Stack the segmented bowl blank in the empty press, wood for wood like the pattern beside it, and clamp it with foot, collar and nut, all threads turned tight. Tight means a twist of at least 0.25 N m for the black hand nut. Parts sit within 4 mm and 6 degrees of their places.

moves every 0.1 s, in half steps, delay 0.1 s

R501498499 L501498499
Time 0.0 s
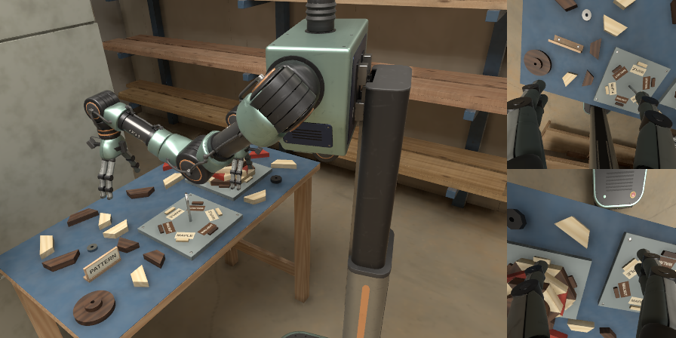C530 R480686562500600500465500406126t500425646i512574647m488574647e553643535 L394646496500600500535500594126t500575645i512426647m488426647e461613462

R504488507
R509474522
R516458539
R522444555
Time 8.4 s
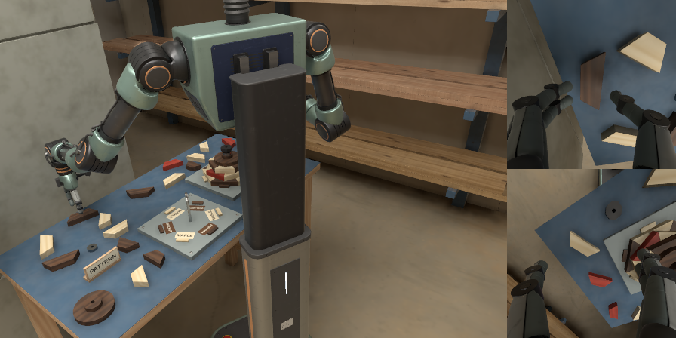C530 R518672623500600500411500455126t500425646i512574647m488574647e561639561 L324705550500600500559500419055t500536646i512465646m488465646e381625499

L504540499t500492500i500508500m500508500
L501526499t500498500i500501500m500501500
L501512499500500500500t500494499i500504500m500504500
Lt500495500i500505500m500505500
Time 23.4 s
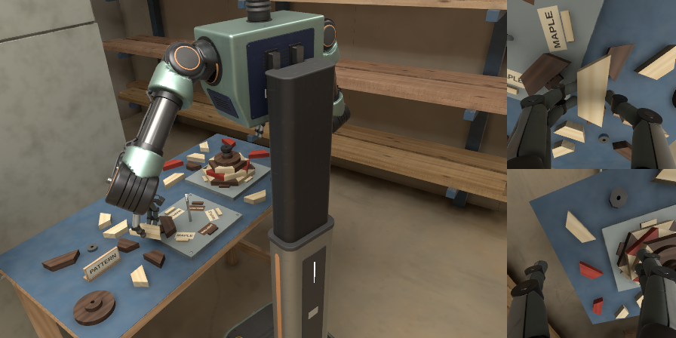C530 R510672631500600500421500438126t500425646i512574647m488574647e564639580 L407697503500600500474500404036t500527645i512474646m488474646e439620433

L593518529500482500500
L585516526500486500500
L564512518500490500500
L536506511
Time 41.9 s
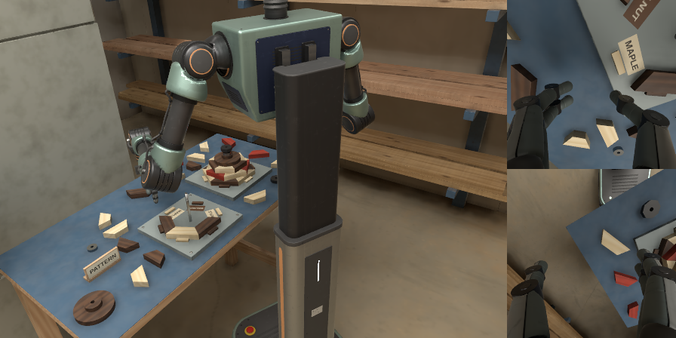C530 R540672635500600500412500453126t500425646i512574647m488574647e585639575 L390698561501600500536500407054t500536646i512465647m488465647e426636494

L429508595501526501500
L436506587501522501500
L447506569500516503500
L463504546501510501500
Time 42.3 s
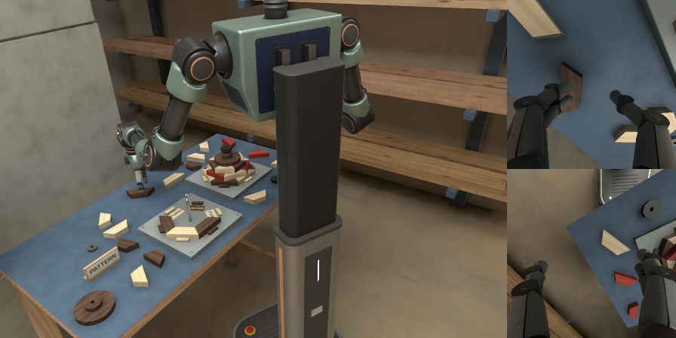C530 R540672635500600500412500453126t500425646i512574647m488574647e585639575 L375700581501600499519499402054t500536646i512465647m488465647e421633519

L477502526501506501500
L490500509
hold
hold
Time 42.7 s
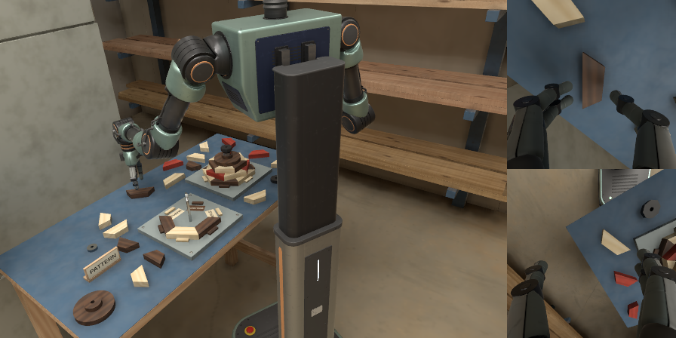C530 R540672635500600500412500453126t500425646i512574647m488574647e585639575 L371701587500600500515500401054t500536646i512465647m488465647e419631524

hold
hold
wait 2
L503496497
hold
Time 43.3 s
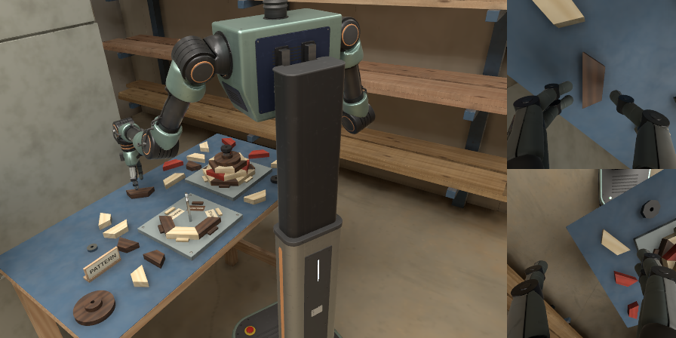C530 R540672635500600500412500453126t500425646i512574647m488574647e585639575 L371701587500600500515500401054t500536646i512465647m488465647e419631524

hold
hold
L502512496
L502526496
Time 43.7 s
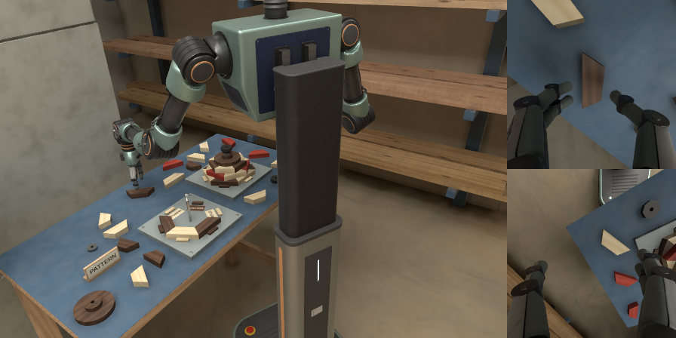C530 R540672635500600500412500453126t500425646i512574647m488574647e585639575 L371702586500600500515500401054t500536646i512465647m488465647e419631524

L504538496
L503544495t500496500i500505500m500505500
L502536496t500493500i500507500m500507500
L501520499t500496499i500503499m500503499
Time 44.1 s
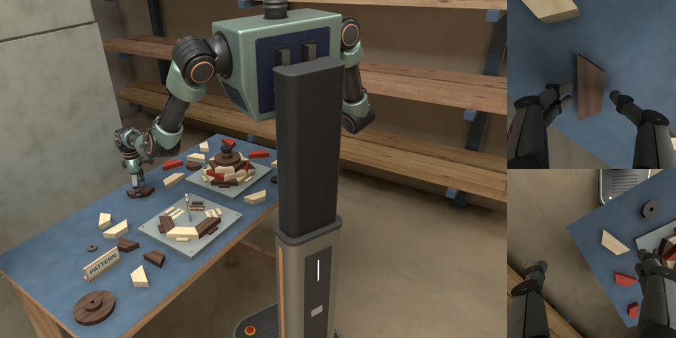C530 R540672635500600500412500453126t500425646i512574647m488574647e585639575 L372711586500600500515500401048t500533646i512468647m488468647e420631526

L501508499t500497500i500503500m500503500
L501500499500498500500t500495500i500505500m500505500
hold
Lt500499500i500501500m500501500
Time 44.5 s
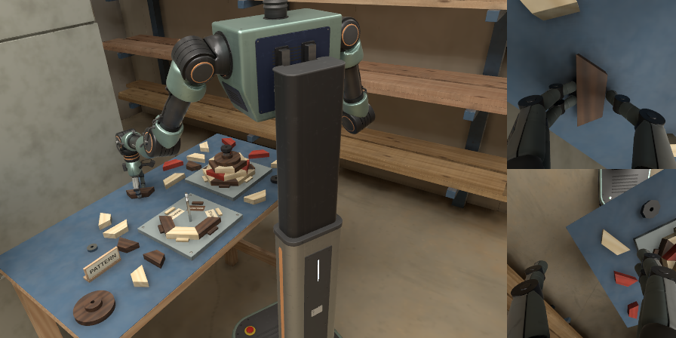C530 R540672635500600500412500453126t500425646i512574647m488574647e585639575 L372712586500600500516500401038t500528646i512473647m488473647e420630527

Lt500497499i500503499m500503499
Lt500493498i500505499m500505499
L500496497t500491497i500507498m500507498
L504484496
L512470492503502500500t500492498i500507498m500507498
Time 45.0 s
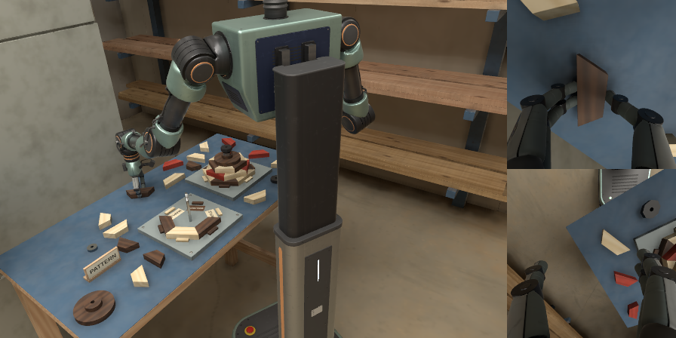C530 R540672635500600500412500453126t500425646i512574647m488574647e585639575 L372711586500600500516500401036t500527645i512474646m488474646e420631526

L540464475503504500500
L572466457500508500500
L598474445500512500500i500506499
L617480439500516500500
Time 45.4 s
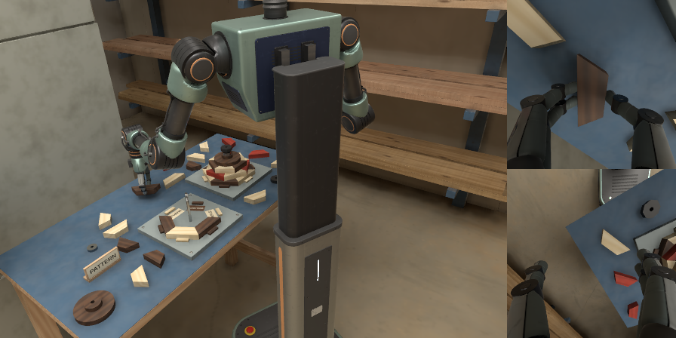C530 R540672635500600500412500453126t500425646i512574647m488574647e585639575 L386704578499600501510501400036t500527645i512474646m488474646e429638510

L619486442500518500500
L619490442499518499500
L619492442499518499500
L618492443499518499500
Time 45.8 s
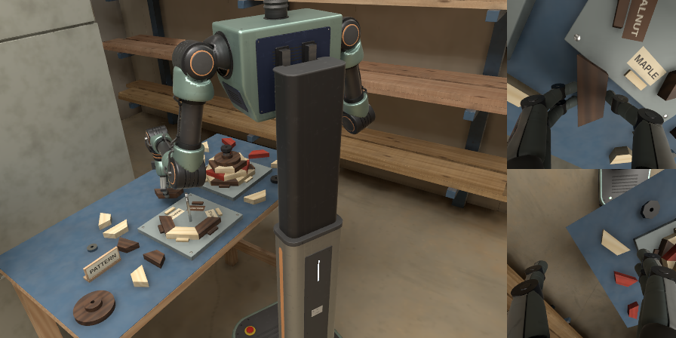C530 R540672635500600500412500453126t500425646i512574647m488574647e585639575 L412702564499600501496501400036t500527645i512474646m488474646e448642493

L606492448500514500500
L590494454500510500500
L561496467
L538498479499502499500
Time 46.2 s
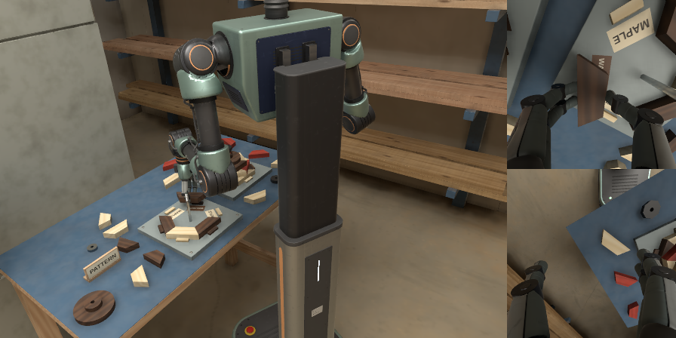C530 R541672635500600500412500453126t500425646i512574647m488574647e585639575 L432701554499600501488501401036t500527645i512474646m488474646e470640484

L515500492
hold
L500500497
hold
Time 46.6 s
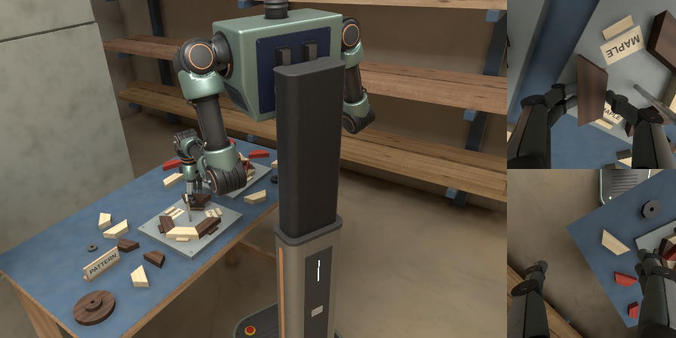C530 R540672635500600500412500453126t500425646i512574647m488574647e585639575 L434701554500600500488500401036t500527645i512474646m488474646e472640484

hold
hold
L500506500
L500514500500500497500
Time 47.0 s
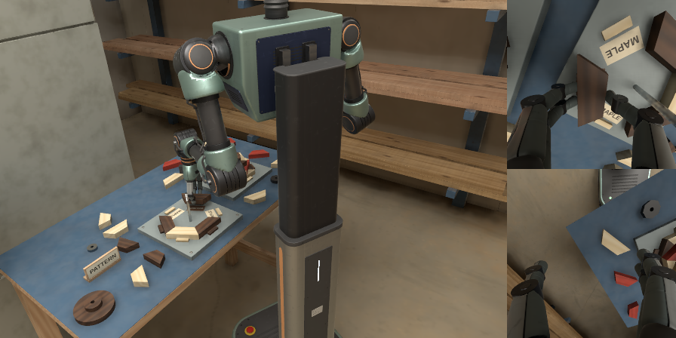C530 R541672635500600500412500453126t500425646i512574647m488574647e585639575 L434701554500600500488500401036t500527645i512474646m488474646e472640484

L500514494
L499510487
L499510487
L499510490
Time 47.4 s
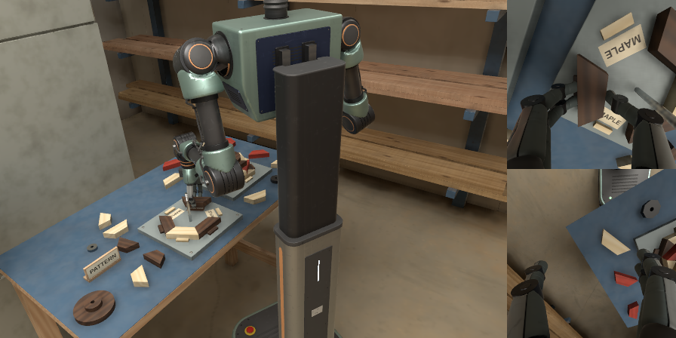C530 R540672635500600500412500453126t500425646i512574647m488574647e585639575 L434705552501600500488500401036t500527645i512474646m488474646e471639482

L500510494
L501510499
L500510500
L500508500
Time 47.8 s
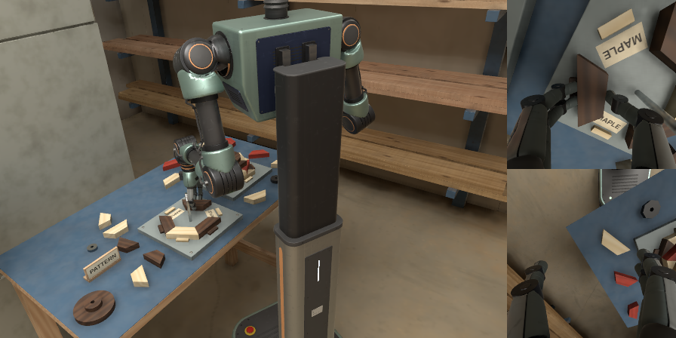C530 R541672635500600500412500453126t500425646i512574647m488574647e585639575 L434707552501600500488500401036t500527645i512474646m488474646e470639482

hold
hold
Lt500493498i500504499m500504499
Lt500498500i500501500m500501500
Lt500501500i500499500m500499500
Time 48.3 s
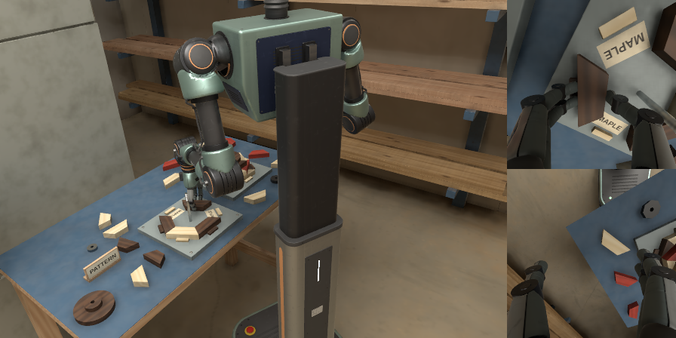C530 R541672635500600500412500453126t500425646i512574647m488574647e585639575 L434707552501600500488500401036t500527645i512474646m488474646e470639482

L500498497t500502500i500498500m500498500
L500484497t500503499i500496500m500496500
L497468503t500503500i500496500m500496500
L486464526500490500500i500496500
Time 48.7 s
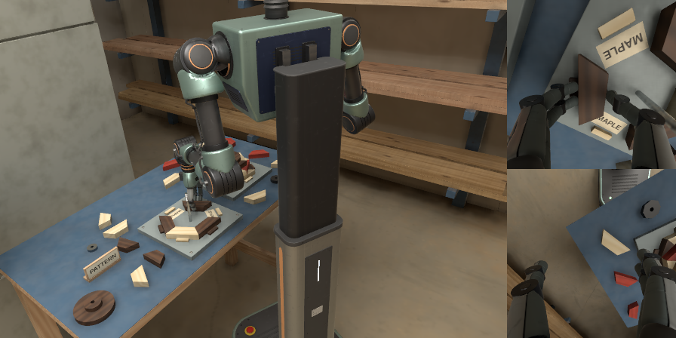C530 R540672635500600500412500453126t500425646i512574647m488574647e585639575 L434705552501600500488500401041t500530645i512472646m488472646e470639482

L471468555500476500500m500498500
L456476585499460501500t500501500m500498500
L440480607499444501500t500504500i500495500m500495500
L433488617500432500500t500504500m500495501
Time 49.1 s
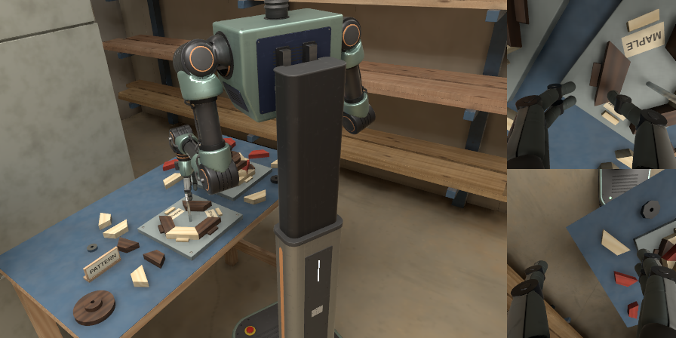C530 R541672635500600500412500453126t500425646i512574647m488574647e585639575 L426699566500600500511500401046t500532645i512469646m488469646e462643500

L433496617500426500500
L433504611501428501500t500502500
L433508608501432501500
L441508593501446501500
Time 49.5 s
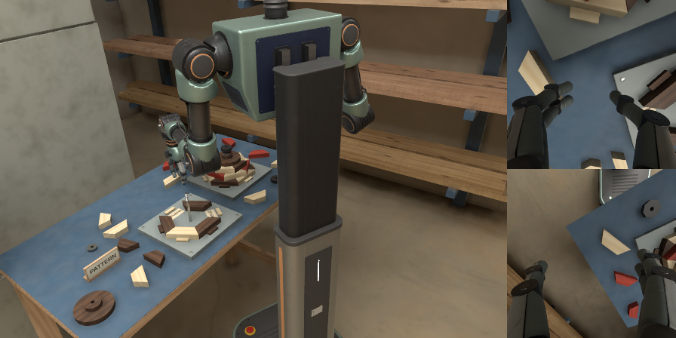C530 R540672635500600500412500453126t500425646i512574647m488574647e585639575 L411699593500600499561499421054t500536645i512465646m488465647e446640526

L452506575501462501500
L464506553501476501500
L480502531503488500500
L492500512503496500500
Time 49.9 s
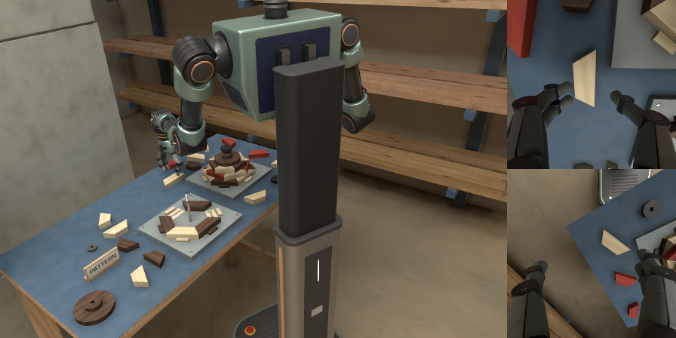C530 R540672635500600500412500453126t500425646i512574647m488574647e585639575 L401701608500600499579499439055t500536645i512465646m488465647e439633539

hold
hold
hold
hold
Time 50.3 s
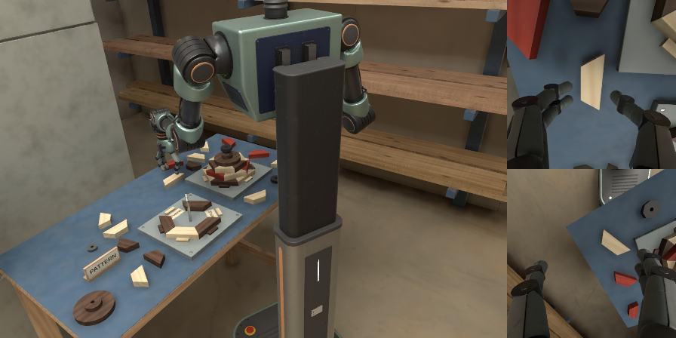C530 R541672635500600500412500453126t500425646i512574647m488574647e585639575 L401701609500600500580500439055t500536645i512465646m488465647e438633539

L500512497
L500526497500498500500
L500538497
L500542497t500496500i500504501m500504500
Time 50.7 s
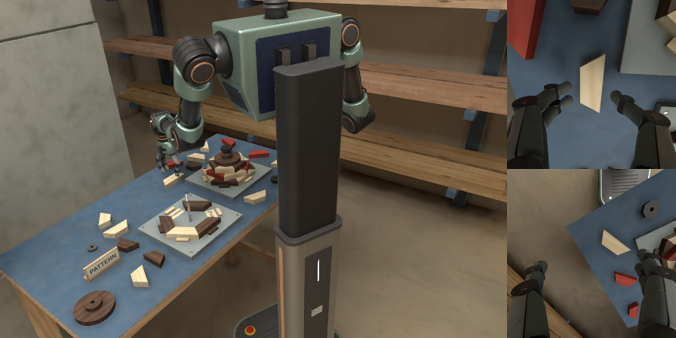C530 R540672635500600500412500453126t500425646i512574647m488574647e585639575 L401705609500600500580500440055t500536645i512465646m488465647e438632540

L500534497t500489500i500511501m500511500
L501520499t500497500i500502500m500503500
Lt500498500i500502500m500503500
Lt500499500i500501500m500501500
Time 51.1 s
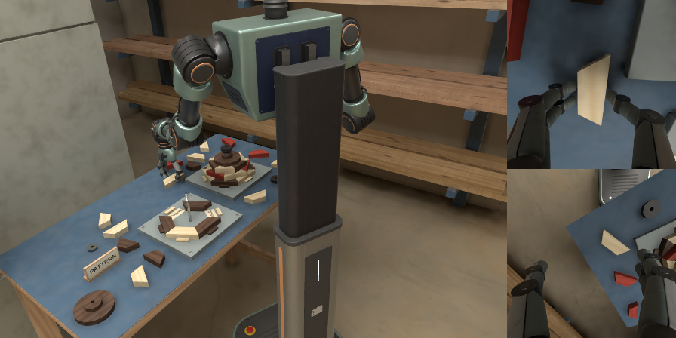C530 R540672635500600500412500453126t500425646i512574647m488574647e585639575 L401712609500600500580500440043t500530645i512470647m488471647e437631541

L500498497t500495499i500505499m500505499
Lt500497500i500503500m500504500
hold
Lt500496499i500503499m500504499
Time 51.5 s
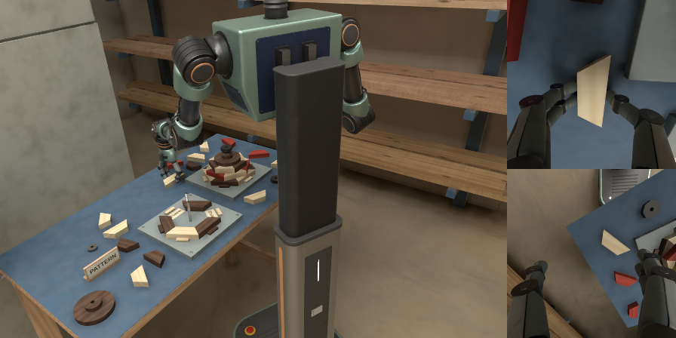C530 R540672635500600500412500453126t500425646i512574647m488574647e585639575 L401712609500600500580500440038t500528645i512473647m488473647e437631541

L500496497t500492498i500506499m500506498
L500482497500502500500t500491498
L503466495501510501500t500491498i500506499m500506499
L508456476501532501500m500507499
L514456455500556500500i500507499
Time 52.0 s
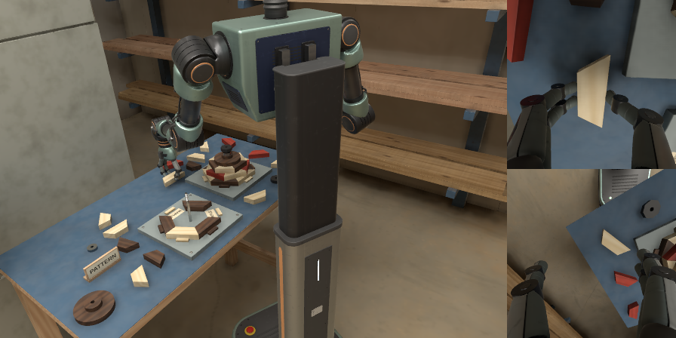C530 R540672635500600500412500453126t500425646i512574647m488574647e585639575 L401708608499600501576501435036t500527645i512474646m488474647e439634537

L515462439499576501500
L517470429499592501500
L514480431499596499500
L514484434499600499500
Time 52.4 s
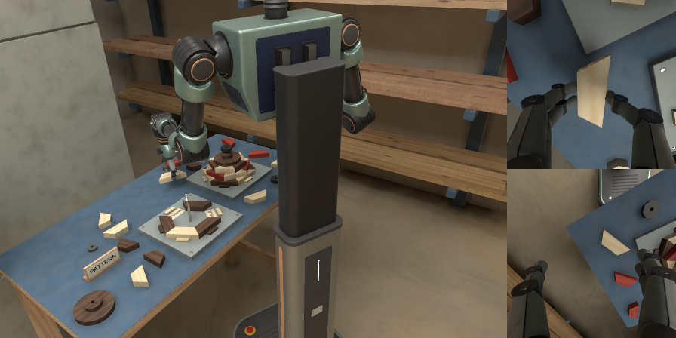C530 R541672635500600500412500453126t500425646i512574647m488574647e585639575 L405700595499600501525501403036t500527645i512474647m488474647e443640523

L513488440499598501500
L515490439499600501500
L513492440499598499500
L512494441499596499500
